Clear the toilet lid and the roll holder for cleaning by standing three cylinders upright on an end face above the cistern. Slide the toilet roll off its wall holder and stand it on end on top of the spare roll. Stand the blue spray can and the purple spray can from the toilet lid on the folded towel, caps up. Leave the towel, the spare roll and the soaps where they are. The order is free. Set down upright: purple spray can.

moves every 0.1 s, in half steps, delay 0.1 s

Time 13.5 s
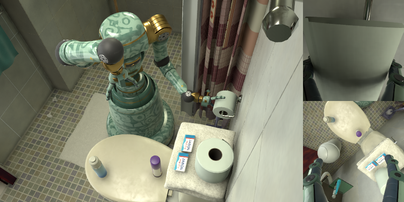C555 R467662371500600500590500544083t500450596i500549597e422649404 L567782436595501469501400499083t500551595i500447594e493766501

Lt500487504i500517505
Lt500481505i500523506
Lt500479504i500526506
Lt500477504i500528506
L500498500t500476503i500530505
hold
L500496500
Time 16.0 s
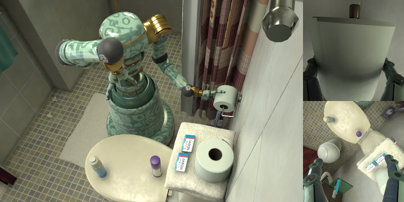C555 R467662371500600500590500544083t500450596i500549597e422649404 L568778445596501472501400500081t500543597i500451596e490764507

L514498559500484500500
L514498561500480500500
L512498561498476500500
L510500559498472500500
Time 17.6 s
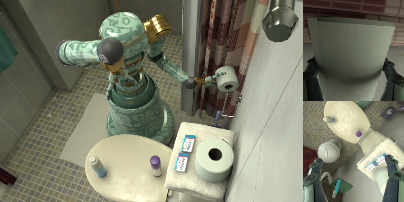C555 R467662371500600500590500544083t500450596i500549597e422649404 L573778473599501511501400500081t500543597i500451596e484763509

Lt500481502i500527504
hold
hold
hold
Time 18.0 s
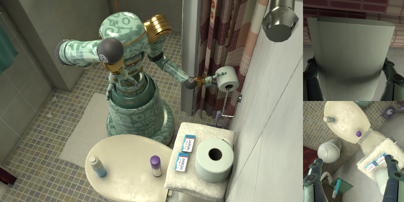C555 R467662371500600500590500544083t500450596i500549597e422649404 L573778473599501511501400500081t500543598i500451596e485763509

hold
hold
hold
hold
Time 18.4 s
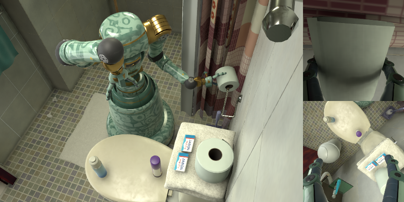C555 R467662371500600500590500544083t500450596i500549597e422649404 L573778473599501511501400500081t500543598i500451596e485763509

hold
hold
hold
L495486508
L491472511500502498500
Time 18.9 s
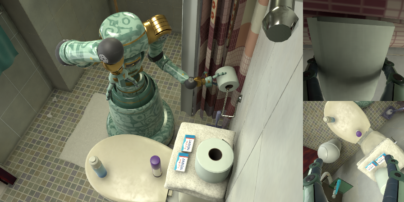C555 R467662371500600500590500544083t500450596i500549597e422649404 L573778473599501511501400500081t500543598i500451596e485763509

L483450511498504498500
L480430503496504496500
L477418484494508494500
L478414464489514489500
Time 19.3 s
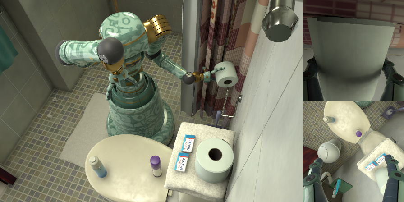C555 R467662371500600500590500544083t500450596i500549597e422649404 L570768474600500509500400502081t500543598i500451596e481761513

L478414448483520487500
L478416438479522484500
L476420438477524484500
L476426440477526484500
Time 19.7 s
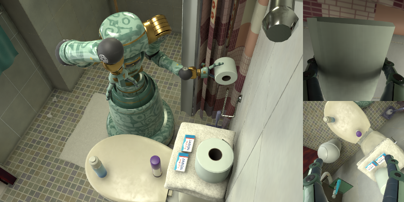C555 R467662371500600500590500544083t500450596i500549597e423649404 L566750463600491496492401513081t500543598i500451596e481761512

L480436444475526488500e527510486
L484446445472526492500
L486456445472528494500
L488462443472528496500i500526504
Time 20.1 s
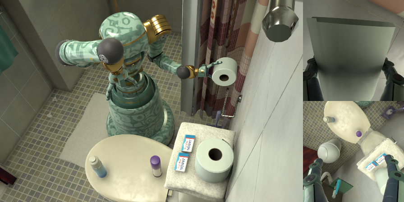C555 R467662371500600500590500544083t500450596i500549597e423649404 L561736450596480481488407533081t500543598i500451596e485763508

L488464445474528498500
L488468449474528500500
L487468451474528502500
L487470451474528504500
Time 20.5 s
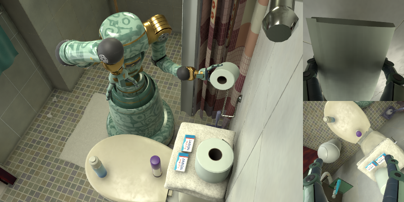C555 R467662371500600500590500544083t500450596i500549597e423649404 L559729438590474466495415553081t500543598i500451596e490765503

L486470449476528504500
L486470449477530506500
L485468451477530506500
L485466451477530508500
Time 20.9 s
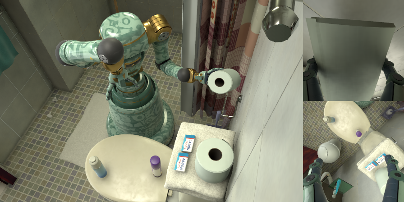C555 R467662371500600500590500544083t500450596i500549597e423649404 L556723427582469452511427567081t500543598i500451596e496766497

L484464449477530508500
L484462447479532509500
L482460445481532509500
L482458445483532511500
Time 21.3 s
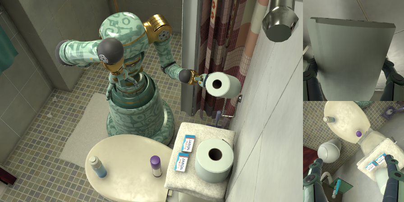C555 R467662371500600500590500544083t500450596i500549597e422649405 L553715415572465440532440573081t500543598i500451596e504766489

L482456445483534511500
L482452443485534511500
L480446438487534511500
L478442436489534513500
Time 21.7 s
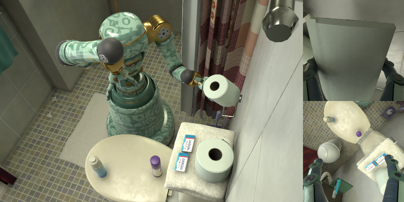C555 R467662371500600500590500544083t500450596i500549597e422649405 L549706402559462429554452569081t500543598i500451596e514763480

L477436432493534518500
L475430428497532520500
L473426426499528520500
L471424426500524522500
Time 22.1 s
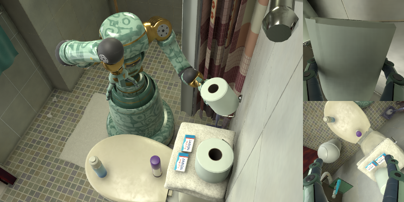C555 R467662371500600500590500544083t500450596i500549597e422649405 L544693387545464418574464556081t500543598i500451596e525755465

L469424426504520524500
L467426425508516525500
L463430423510512525500t500480502i500525505
L464436419512508527500e456418413
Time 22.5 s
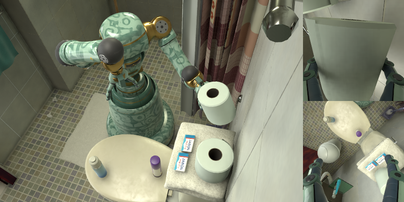C555 R467662371500600500590500544083t500450596i500549597e422649405 L538678370537474411587477543081t500543598i500451596e527740445

L468456416514502529500
R498500504 L476480412514498529500
L490508413512494525500t500482501
L504528422511494521500
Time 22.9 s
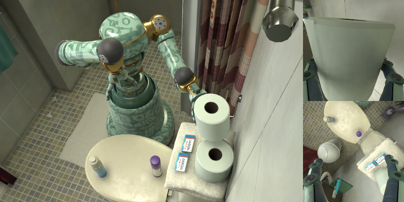C555 R467662371500600500590500544083t500450596i500549597e422649405 L532669351539490408592492539081t500542598i500450596e517723429

L512540439507496513500
L513540459504498506500
L510530479
L505518492
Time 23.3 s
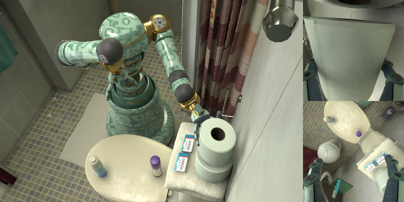C555 R467662371500600500590500544083t500450596i500549597e422649405 L534677337542500409591499542081t500542598i500450596e513717425

L502508500
hold
hold
hold
hold
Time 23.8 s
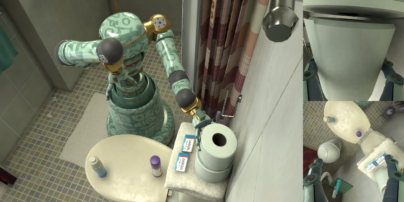C555 R467662371500600500590500544083t500450596i500549597e422649405 L534679335542500409591499542081t500542598i500450596e512717425

hold
L502496506
hold
L500498506
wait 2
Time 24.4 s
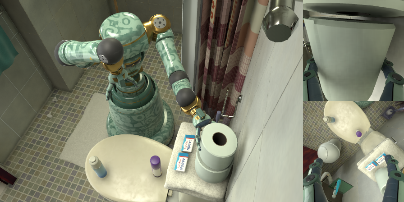C555 R467662371500600500590500544083t500450596i500549597e422649405 L534679336542500409591499542081t500542598i500450596e513718425

L500500502
L496502502
L496506504500498502500
L498508504
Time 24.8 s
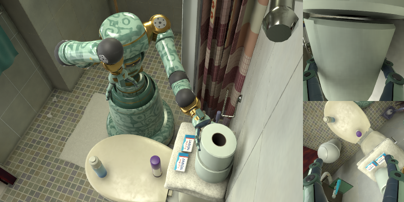C555 R467662371500600500590500544083t500450596i500549597e422649405 L534680336542500409591500542081t500542598i500450596e512718425

L500508504
L500508504
L500498502
hold
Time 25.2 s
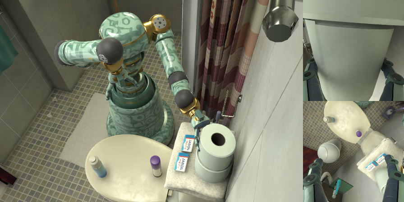C555 R467662372500600500590500544083t500450596i500549597e422649405 L534681336543500410590500543081t500542598i500450596e512719425

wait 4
Lt500487502i500519505
Lt500496501i500506502
Lt500501500i500499500
Lt500503500i500497498
Lt500504500i500496498
Lt500519489i500485489
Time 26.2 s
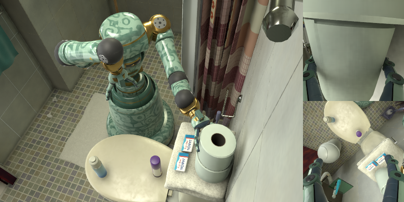C555 R467662371500600500590500544083t500450596i500549597e422649405 L534681336543500410590500543083t500545598i500447595e512719425

Lt500518489
Li500492494
hold
hold
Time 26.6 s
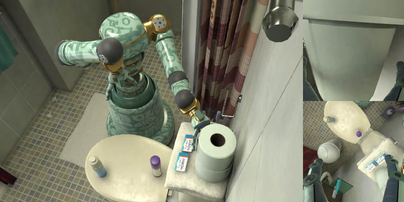C555 R467662371500600500590500544083t500450596i500549597e422649405 L534681336543500410590500543083t500563587i500436587e512719425

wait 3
L500498504
hold
hold
R498514498498498498500t500503501i500495502 L495498514
R495532492494494498500t500511503i500483504 L490498525
R491560485488490495500t500505501i500494502 L483498541
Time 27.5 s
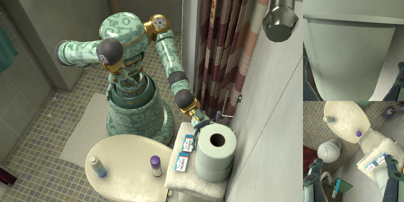C555 R467663371501600500589500545083t500451597i500548597e421649404 L533681337543500410590500543083t500564587i500436587e512719425

R491584479485486491500t500515503i500476502 L478498557
R489600479483482489500t500497498i500506497e435534477 L481494571498500500500
R489606481479482486500t500506500i500491500 L490490580498498502500
R489606485477484484500t500492497i500514496 L506482587498496502500
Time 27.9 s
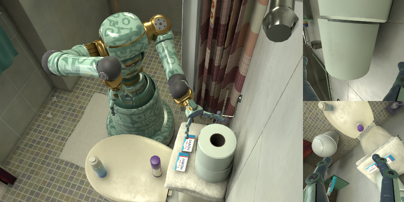C555 R465680366507599490585500553058t500463599i500531601e409655400 L529681347543500410590500543083t500564587i500436587e512727429

R491608489477484482500t500494498 L522476592496494502500
R494610494477486480500e447550486 L533472595494492502500
R498610496477488478500e455550489 L537470597494492502500
R500608500480488476500e461552489 L537472599496492502500
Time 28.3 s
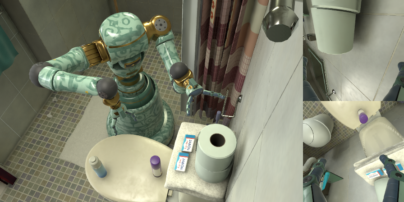C555 R463703363521594475578499563077t500455597i500543597e395665396 L533676366547498412588503547083t500564587i500436587e516733433

R502610502482490475500e465566485 L537474599494492502500
R501610508486492475500e469576484 L535474599494490502500
R501608512488494475500e477576486 L533476599494490500500
R495606518491498479500e481578491 L529480596494492500500
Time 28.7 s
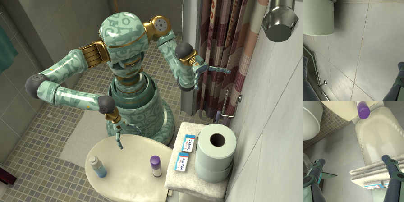C555 R464727363540585466572494569080t500454596i500545597e387679394 L540671387552495415585506552083t500564587i500436587e523734437

R488608523495502482500 L526484588494492500500
R482604529495506486500 L519486568494492500500
R476600534493508489500 L511490545
R467598538490512493500 L504496522
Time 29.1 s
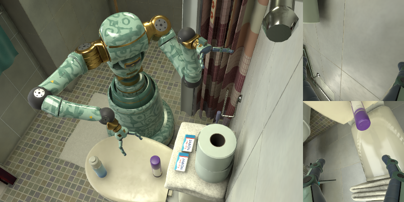C555 R462750367551577461572487568080t500454596i500545597e382694393 L546667405557491418582507556083t500564587i500436587e528733440

R461594543488516495500
R454588549486518497500 L502498504
R446580552484522497500
R438570556482524497500 L500498502
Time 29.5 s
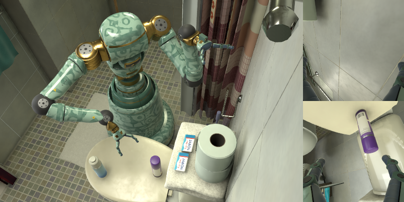C555 R454771376549572450579489561080t500454596i500545597e378709396 L546667408557491419582508557083t500564587i500436587e529732441

R434562555480528497500e490548523
R430550549478530496500e494542522
R429540543476530496500e494540522
R425532535476530496500e494536522
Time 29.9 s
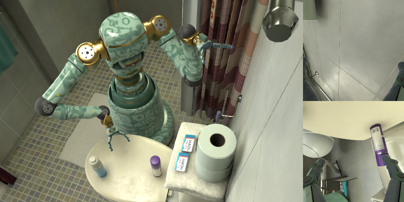C555 R439785386538563432589494545080t500454596i500545597e375719402 L546667408557491419582508557083t500564587i500436587e529732441

R428526523474530496500
R431520507472528496500
R434518491472524496500
R442516472470522498500
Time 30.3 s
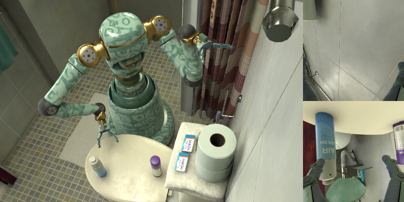C555 R423790391523547415597498525080t500454596i500545597e373726407 L546667408557491419582508557083t500564587i500436587e530732440

R451514460472520498500
R465508463478514498500
R478504474486508501500
R491500487492504501500
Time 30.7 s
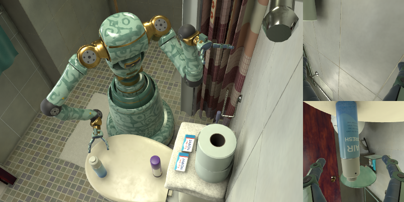C555 R412793383512529405599499512080t500454596i500545597e374730408 L546667408557491419582508557083t500564587i500436587e530732440

hold
R500498502
hold
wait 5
R503498492
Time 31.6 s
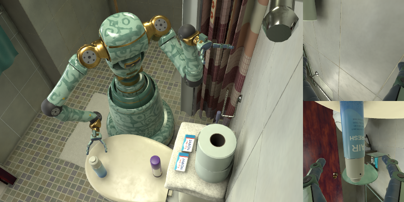C555 R411793382510526404599500510080t500454596i500545597e374730408 L546667408557491419582508557083t500564587i500436587e530732440

R505500480t500502500i500498500
R507504464t500507501i500490502e513496487
R507506452t500505500i500495500
R508508446t500505501i500492501
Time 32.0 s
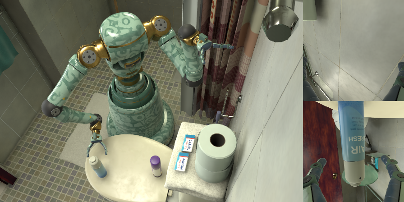C555 R412794377510526404599500510075t500457597i500543597e376730407 L546667408557491419582508557083t500564587i500436587e529732440

R506510444t500512501i500482500
R506510448t500502499i500498499
R505508456t500500499i500499499
R504506466t500498499
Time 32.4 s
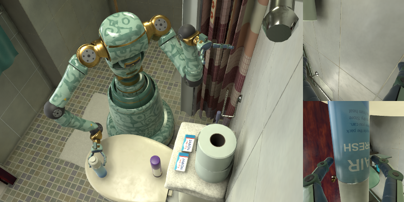C555 R413796366510526404599500510052t500466598i500529598e379730404 L546667408557491419582508557083t500564587i500436587e529732441

R504504472t500502500i500499500
R501502482t500505500i500498500
R501502490t500506500i500491500
R500500496t500514499i500480497
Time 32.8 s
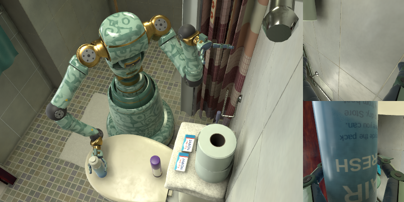C555 R414798359510526404599500510055t500466597i500532597e380731403 L546667408557491419582508557083t500564587i500436587e529732441

Rt500503500i500494500
Rt500497500i500507500
Rt500502500i500496501
Rt500504500i500495500
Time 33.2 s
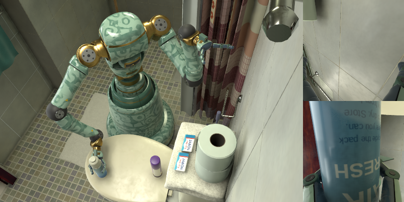C555 R414798358510526404599500510040t500472597i500523597e381731403 L546667408557491419582508557083t500564587i500436587e529732441

Ri500495500
Rt500505500i500494500
Rt500505500i500494500
Rt500505500
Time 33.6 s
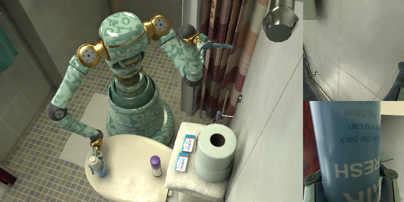C555 R414798359510526404599500510031t500477597i500519597e381731403 L546667408557491419582508557083t500564587i500436587e529732441

Rt500505500i500494500
Rt500502499i500497499
Rt500510497i500485494
Rt500519492i500475485
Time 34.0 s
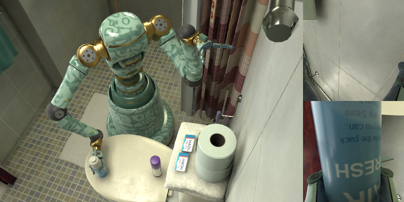C555 R414798359510526404599500510022t500480597i500513597e381731403 L546667408557491419582508557083t500564587i500436587e529732441

Rt500523489i500472481
Ri500477486
Rt500518492i500480489
Ri500481490
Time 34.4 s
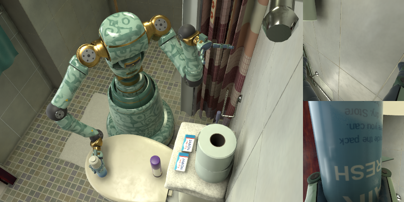C555 R414798359510526404599500510009t500486594i500506592e381731403 L546667408557491419582508557083t500564587i500436587e529732441

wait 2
R502488500
R502474500
R506456500
R512438501e480464495
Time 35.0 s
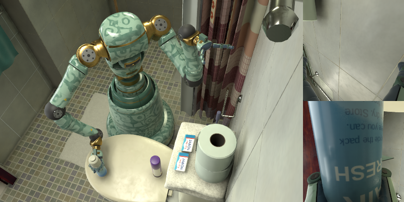C555 R415795358510526404599500510009t500486594i500506592e380729403 L546667408557491419582508557083t500564587i500436587e529732441

R528426500e482460493
R544422503e488468493
R560420508498498498500e499478490
R571422511498496498500
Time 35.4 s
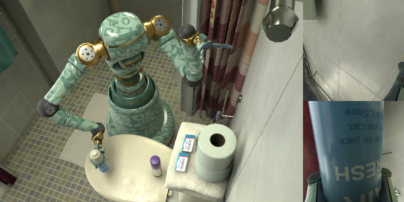C555 R422780359510526404599500511009t500486594i500506592e376722402 L546667408557491419582508557083t500564587i500436587e529732441

R579426512498496500500t500518492i500481491
R581428514500496502500
R579428514500496500500
R579428514500494500500
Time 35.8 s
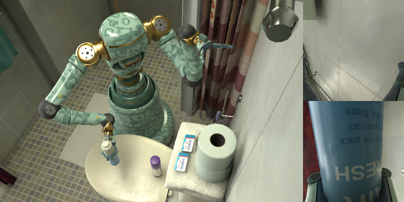C555 R438764361513526404599500513010t500486594i500506593e379720399 L546667408557491419582508557083t500564587i500436587e530732440

R579428514500492500500e548492467
R579426514500492500500e555488466
R577424514500492500500e556486468
R575422511498492500500e556484470
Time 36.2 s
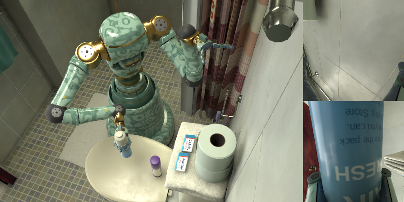C555 R455749364518526405598500519010t500486594i500506593e388718392 L546667408557491419582508557083t500564587i500436587e530732440

R571420511498490500500e558478472
R569420511500490500500
R569418513500488500500
R567416513500488500500
